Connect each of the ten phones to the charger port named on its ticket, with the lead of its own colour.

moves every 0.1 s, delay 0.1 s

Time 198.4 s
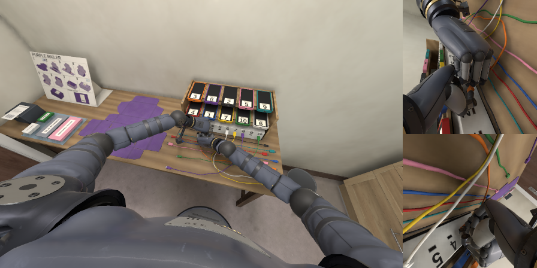C555 R508653360490521597418553480000t521544580i517548625m506543574r490541566l478538559e587614265 L508654368511584554402499522004t518467606i518440608m506455563r490457556l478458551e416597305 E514555

R504496515
R504496516
R504496518
R504496520i500499500
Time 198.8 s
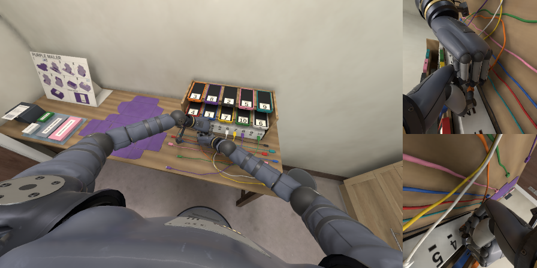C555 R508653361490522597418553480000t521544580i517549625m506543574r490541566l478538559e587614266 L507654368511583554402499522004t517467606i518440608m506455563r490457556l478458551e416597306 E514555

R505495521
R505494523
R505494521i500498499 Lt501491495i501506497
Ri500497499
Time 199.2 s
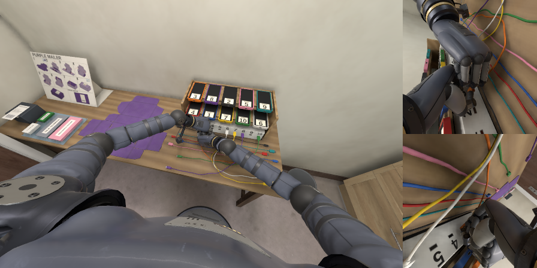C555 R508653362490522597418553479000t521544580i517550625m506543574r490541566l478538559e587613268 L508654368512583554402499522004t517467606i518441607m506455563r490457556l478458551e416597306 E514555

hold
hold
R504496515i500496499 Lt501495498i501503499
R504497507t500499500 Lt500501500i500501500
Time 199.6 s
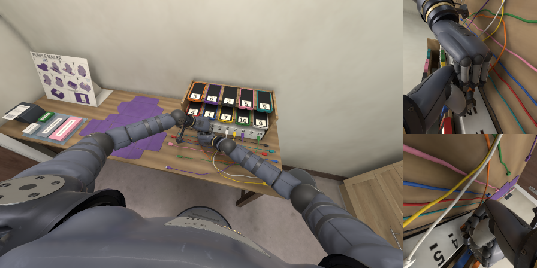C555 R509653363490523597418553479000t521545580i517549625m506543574r490541566l478538559e587613268 L508653369512583554402499522003t517466606i518440607m506455563r490457556l478458551e416597306 E514555

R502498499 Lt500502500i500499500
R502499490 Lt500503501i500497500
R505500481i500498499e505510480 Lt500505502i500496500
R508500475e509509476 Lt499505500i499494500m500501503r500501502l500501501
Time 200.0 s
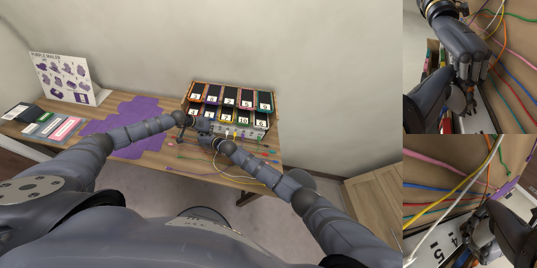C555 R509652359491520597418553481000t521544580i518546624m506543574r490541566l478538559e588614263 L508654367512584553402500522006t517468607i518439608m506455563r490457556l478458551e416597304 E514555

R511495472t500501500e515506475 L499496498t500503499m500500506r500503503l501502505
R514490472i499504502e520502476 L499492497m500500506r500502506l500501503
R518483473e524499477 L497489497m500500506r500501504l501502503
R522477476i500502501e527494480 L495486497m500501505l501502503
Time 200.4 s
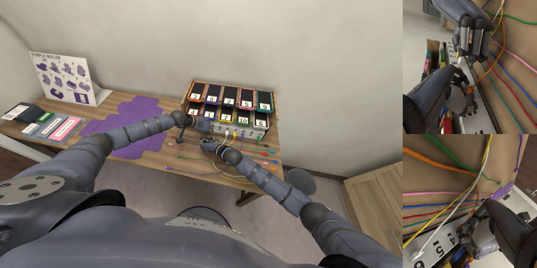C555 R513651350491520597418553481000t521543580i518544623m506543574r490541566l478538559e594617253 L508654367511584553402499522013t517473607i517433608m506456568r490459559l478460554e415597305 E514555

R531477482i500501500e533487483 L487482496500499500500r500500502
R540481488e538479486 L479479494500496500500m500500502r500500502
R545484492e541473488 L475483491500490500500r500500502l500500502
R545485494i500498500e539470488 L476489489500484500500r500500502
